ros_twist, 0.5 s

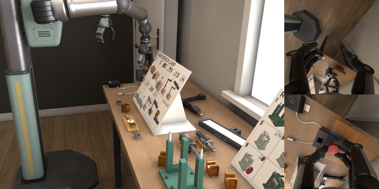R 601 0 129, -1 0 -100, 85 53 -1, 26, tips 0 -18 145, 23 11 145, 0 25 147, -23 13 146. L 405 273 260, -1 0 -100, 86 51 -1, 75, tips 0 48 145, 23 -45 147, 0 -45 147, -23 -45 147. Base. Camera 181 -1601 557, 23 91 -35, 97 -24 0

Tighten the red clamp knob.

right_twist: {linear: {x: 0.005, y: 0.004, z: -0.001}, angular: {x: 0.00, y: 0.00, z: -1.51}}
right_gripper: {position: 0.027}
right_thumb: {thumb_x: 0.000, thumb_y: -0.022, thumb_z: 0.005}
right_index: {index_x: 0.000, index_y: 0.000, index_z: -0.002}
right_middle: {middle_x: 0.000, middle_y: 0.021, middle_z: 0.004}
right_ring: {ring_x: 0.000, ring_y: 0.007, ring_z: 0.002}
left_twist: {linear: {x: 0.000, y: 0.000, z: 0.000}, angular: {x: 0.00, y: 0.00, z: 0.00}}
left_gripper: {position: 0.076}
left_thumb: {thumb_x: 0.000, thumb_y: 0.000, thumb_z: 0.000}
left_index: {index_x: 0.000, index_y: 0.000, index_z: 0.000}
left_middle: {middle_x: 0.000, middle_y: 0.000, middle_z: 0.000}
left_ring: {ring_x: 0.000, ring_y: 0.000, ring_z: 0.000}
cmd_vel: {linear: {x: 0.000, y: 0.000}, angular: {z: 0.000}}
